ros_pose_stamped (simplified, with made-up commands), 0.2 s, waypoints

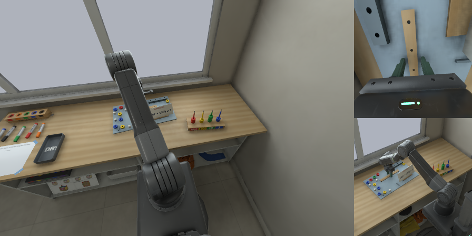R 695 100 24, 0 -1 -100, -99 -10 0, 42. Base. Head -11 49. Camera -90 -15 764, 64 -13 -76, -20 -98 0
pose: {position: {x: 0.6946, y: 0.0999, z: 0.0239}, orientation: {x: 0.743, y: -0.670, z: 0.003, w: 0.003}}
gripper: {position: 0.0416}
base: {forward: 0.0000, left: 0.0000, turn_left: 0.000}
head: {pan: -0.200, tilt: 0.854}

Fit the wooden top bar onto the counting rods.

pose: {position: {x: 0.6945, y: 0.1004, z: 0.0211}, orientation: {x: 0.746, y: -0.666, z: 0.003, w: 0.001}}
base: {forward: 0.0001, left: -0.0002, turn_left: -0.001}
head: {pan: -0.197, tilt: 0.852}
